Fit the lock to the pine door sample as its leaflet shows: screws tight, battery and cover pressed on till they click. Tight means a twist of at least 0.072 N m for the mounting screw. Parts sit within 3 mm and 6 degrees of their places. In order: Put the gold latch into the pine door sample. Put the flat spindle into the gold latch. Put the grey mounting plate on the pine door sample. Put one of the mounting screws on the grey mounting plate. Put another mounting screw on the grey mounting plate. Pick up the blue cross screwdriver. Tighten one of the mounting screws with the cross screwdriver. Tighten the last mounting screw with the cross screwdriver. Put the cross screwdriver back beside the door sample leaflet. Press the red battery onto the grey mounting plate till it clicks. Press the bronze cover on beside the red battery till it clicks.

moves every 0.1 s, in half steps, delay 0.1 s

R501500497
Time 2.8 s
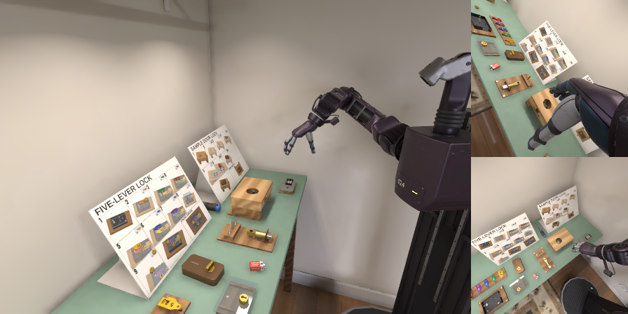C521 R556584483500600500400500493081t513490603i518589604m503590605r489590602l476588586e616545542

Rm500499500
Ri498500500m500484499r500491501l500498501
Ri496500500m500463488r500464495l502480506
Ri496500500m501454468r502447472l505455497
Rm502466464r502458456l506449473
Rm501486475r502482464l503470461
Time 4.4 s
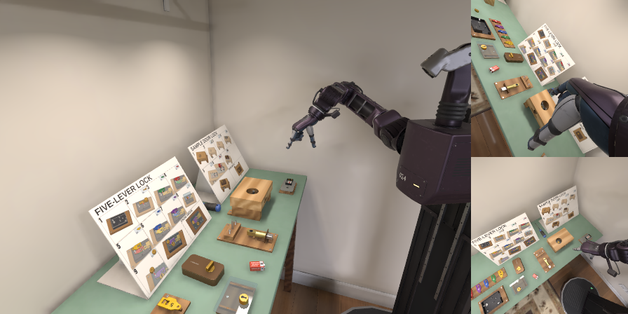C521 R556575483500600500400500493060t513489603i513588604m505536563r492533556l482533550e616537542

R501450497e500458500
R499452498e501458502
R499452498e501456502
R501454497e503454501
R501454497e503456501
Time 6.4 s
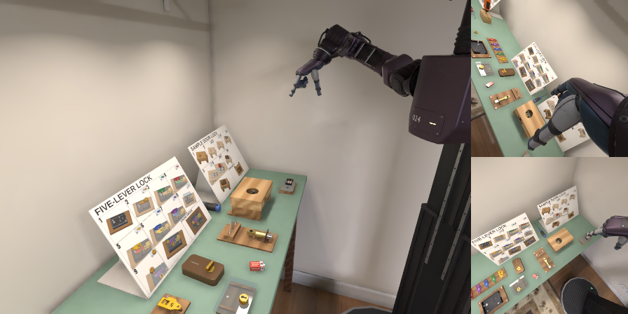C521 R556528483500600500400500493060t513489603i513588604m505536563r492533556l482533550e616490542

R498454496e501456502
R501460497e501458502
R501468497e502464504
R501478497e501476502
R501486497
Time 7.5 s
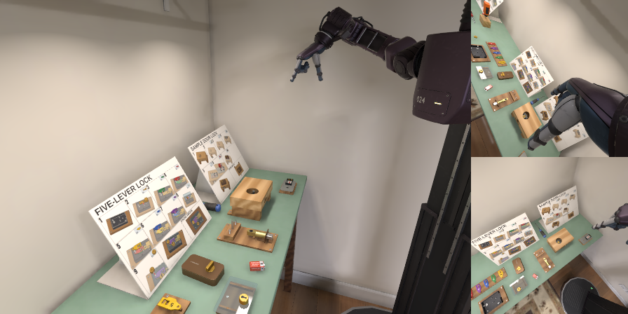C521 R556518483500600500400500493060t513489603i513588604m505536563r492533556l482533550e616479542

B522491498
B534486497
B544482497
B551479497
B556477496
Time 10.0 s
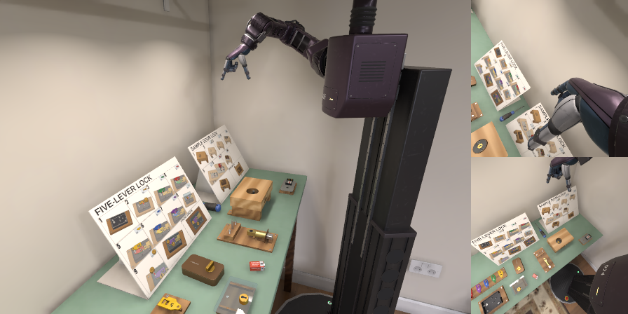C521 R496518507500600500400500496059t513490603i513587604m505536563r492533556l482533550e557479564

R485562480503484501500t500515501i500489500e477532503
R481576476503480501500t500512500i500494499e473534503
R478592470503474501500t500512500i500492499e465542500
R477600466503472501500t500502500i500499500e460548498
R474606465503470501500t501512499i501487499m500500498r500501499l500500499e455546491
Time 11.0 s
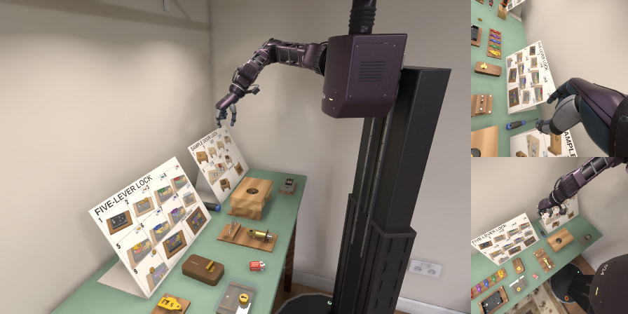C521 R486565493498600504411500454013t513521604i514557604m505536562r492534555l482533549e535499558

R521604452503470503500t499489502l500500501
R520602450503470503500
R522602449502472504500
R524600450502474504500e470564465
R535596450502474504500
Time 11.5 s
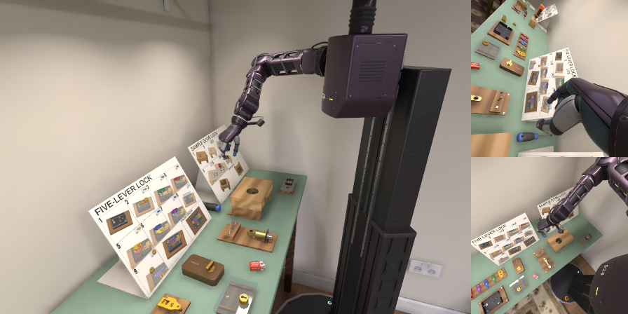C521 R491592481495600506426500433022t512515604i512564605m505536563r492534556l482533550e525516549

R542594447502474504500
R551590446501474502500
R552586445501476502500
R555584446502478504500e498572455
R555586446502476504500
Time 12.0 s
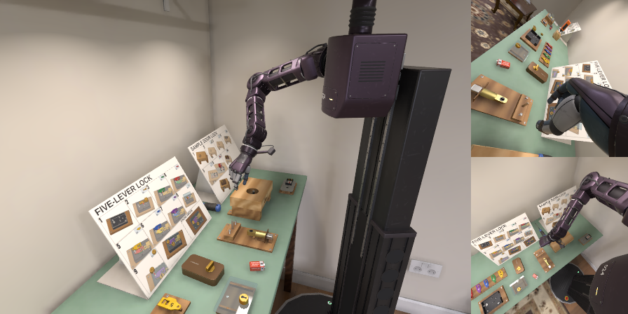C521 R502616468491599506443500418023t512515604i512564605m505536563r492534556l482533550e522535538

R553584447502476504500
R552580449501478502500
R547572453501480502500
R540562461501484502500
R530546469501488502500
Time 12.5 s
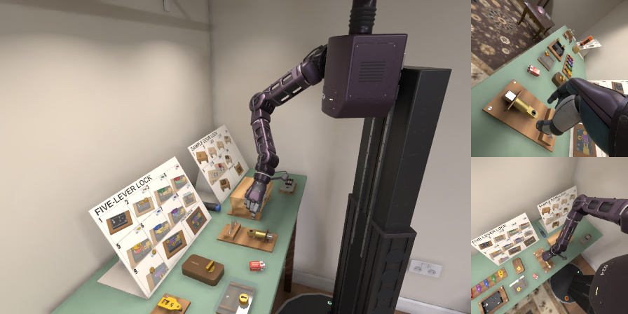C521 R515637455488599505461500408023t512515604i512564605m505536563r492534556l482533550e526552525

R523532477501490502500
R512516488
hold
hold
R501500497
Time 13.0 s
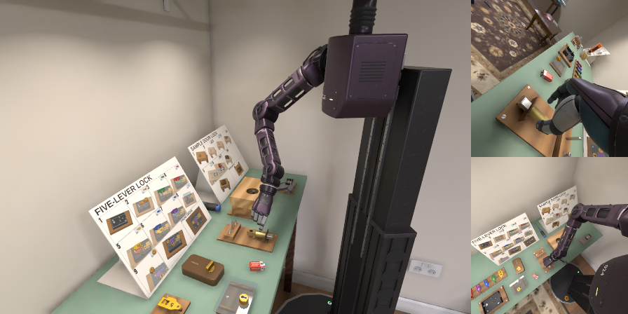C521 R519643452487599505466500406023t512515604i512564605m505536563r492534556l482533550e527556522

hold
hold
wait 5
R500514496e501504491
R499528494
R501536493
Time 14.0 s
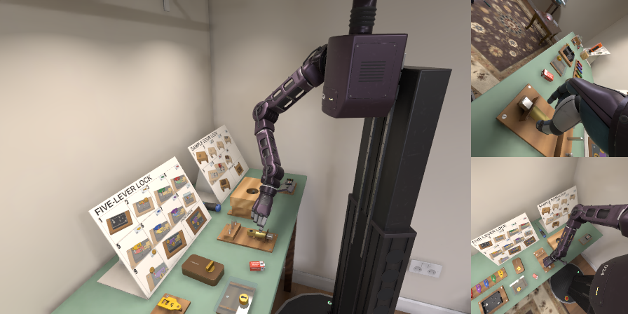C521 R519646451487599505466500406023t512515604i512564605m505536563r492534556l482533550e528557520

R500536496500502500500
R501530497
R502522499
hold
hold
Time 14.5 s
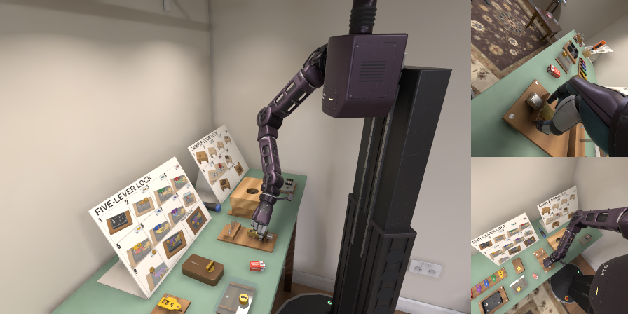C521 R519652451487599505465500406023t512515604i512564605m505536563r492534556l482533550e531562518

R499500498
Rt500505500i500496500
hold
Rt500505500i500496500
Rt500504500i500496500
Rt500504500i500496500
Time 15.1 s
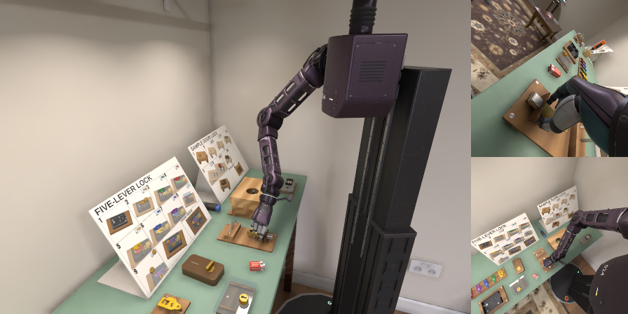C521 R519653451487599505465500406015t513520604i513560605m505536563r492534556l482533550e531562518

Rt500504500i500496500
Rt500504500i500496500
Rt500501500i500496500
Rt500498500i500496500
Rt500503499i500498499
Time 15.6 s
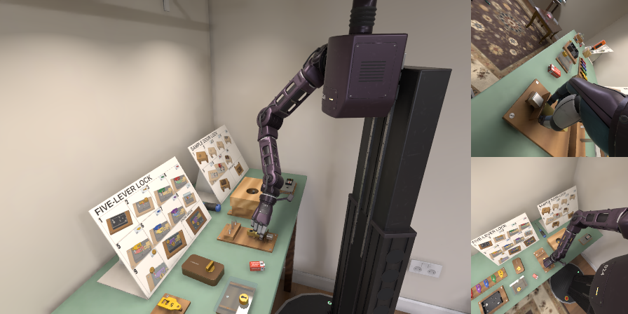C521 R519652451487599505465500406010t513523605i513555605m505536563r492534556l482533550e531562518

Rt501509498i501493498m500501498r500500498l500500499
Rt501514496i501489496m500500497l501500498
Ri502488496r500500497
Rm500500497l501500498
Rr500500498l501500498
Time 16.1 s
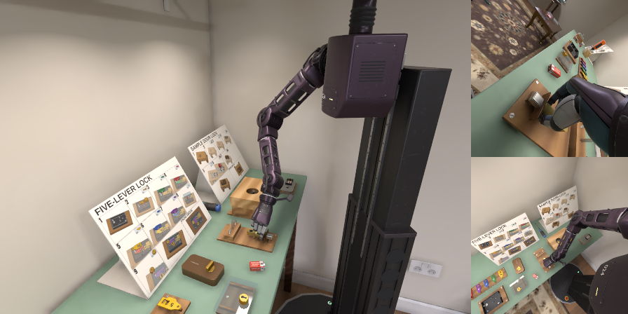C521 R519653451487599505465500406007t513525604i513554605m505536559r492534553l483533548e531562518

Rm500500497r500500498
Rr500500498l500500498
R501488497m500500497r500500498l500500498
R501470497
R511452506m500500498r500500498l500501498
R528444519e487468540
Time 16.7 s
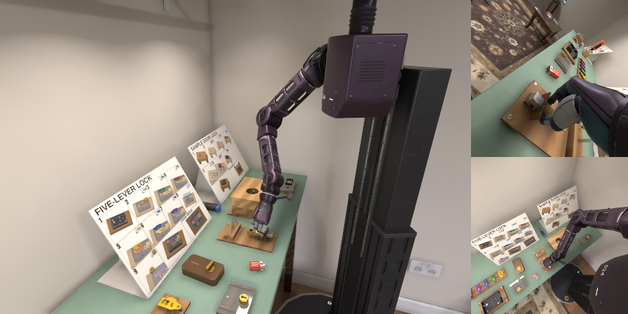C521 R519649451487599505465500406008t513525604i513554605m505537555r492534550l482533545e529559521

R549454533m500501498r500501498e506478550
R571476548e533494557
R577494563e550500566
R566498578e554492570
R549498588e554478575
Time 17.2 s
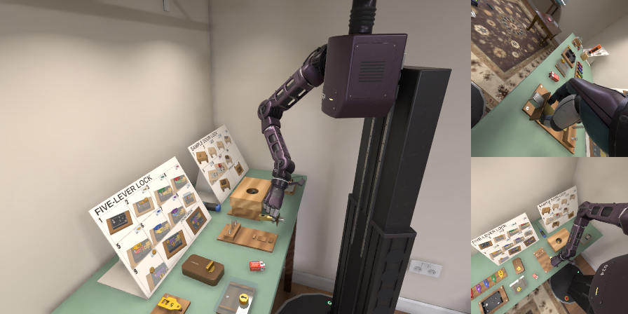C521 R534641463487599505465500406008t513525604i513554605m505538553r492535548l482534543e537555537

R539498594e556470574
R529498588e552468565
R523498577e547468554
R516498563e537474541
R511500545
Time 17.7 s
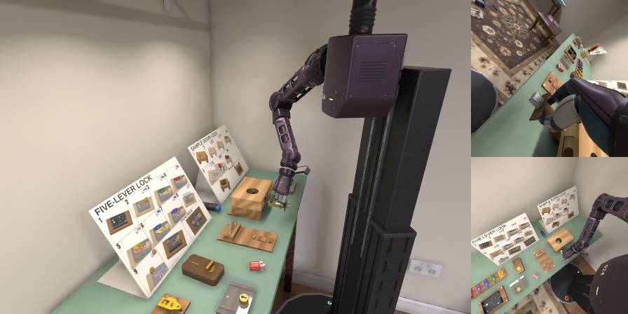C521 R543640486487599505465500406008t513525604i513554605m505538553r492535548l482534543e550547552

R503500527
hold
hold
hold
R499498498
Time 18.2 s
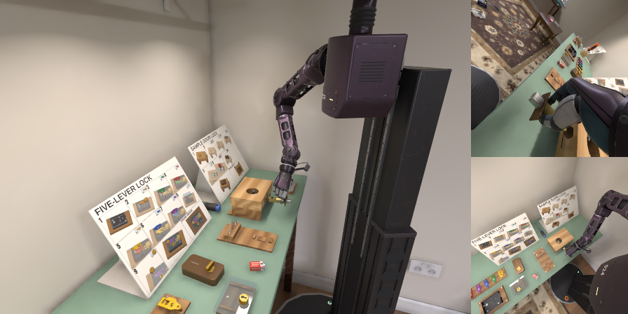C521 R543640491487599505465500406008t513525604i513554605m505538553r492535548l482534543e552546554

R499498498500502500500
hold
hold
R490500502501500508500
R479500507502502514500
R472500510503502512500
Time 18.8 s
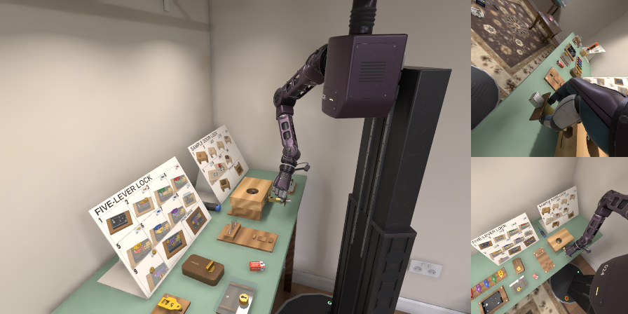C521 R542640492483598505464499407008t513525604i513554605m505538553r492535548l482534543e553546555

R467498510
R466498508
R475498507
R486498504
hold
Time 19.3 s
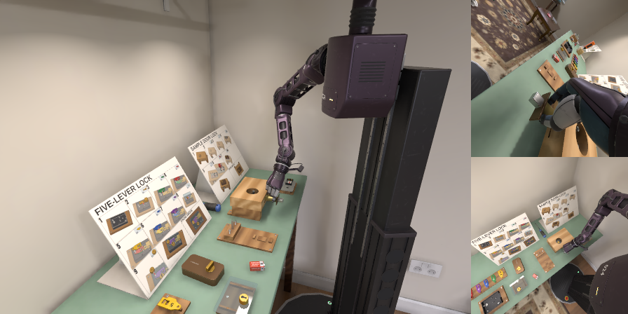C521 R534640494480598506464499407008t513525604i513554605m505538553r492535548l482534543e552545555

hold
hold
hold
R497500499
R493500499
R489500500
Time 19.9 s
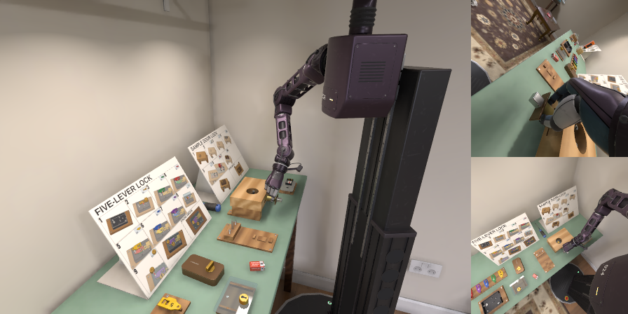C521 R534640495480598506464499407008t513525604i513554605m505538553r492535548l482534543e552545555

R487498501t502512497r499501499l500501499
R488498503
R488500503
R490500502
R490498502
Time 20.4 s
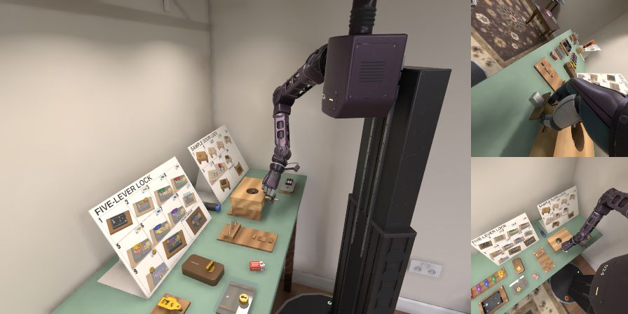C521 R531641496480598506464499407008t513525604i513554605m505538553r491535547l482535543e551545555

R490498502
hold
hold
hold
R499500498t500506499i500494499
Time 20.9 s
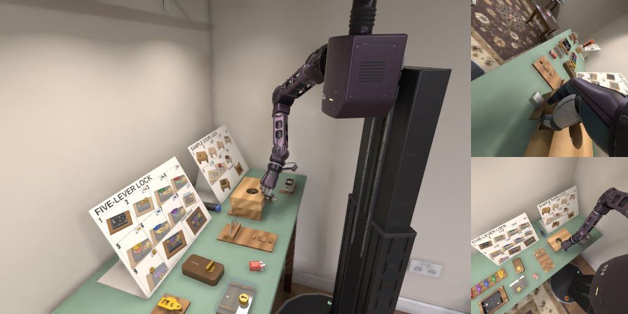C521 R529641496480598506464499407008t514525604i513554605m505538553r491535547l482535543e551544555

Rt500501500i500499500
Rt500498500i500502500
Rt500496500i500504500
Rt500492500i500507500m500500502r500500501l500500501
Rm500500505r501498503l500499504
